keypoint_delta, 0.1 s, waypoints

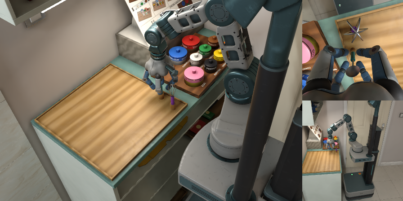R -31 944 996, 0 100 0, -99 0 13, 38, tips 0 -29 157, 29 0 157, 0 29 157, -28 0 157. Base. Camera 1838, -5 72 70, 100 7 0

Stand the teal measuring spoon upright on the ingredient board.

R499500499504500502495499502i501500500m500500500r500500500 B500500500
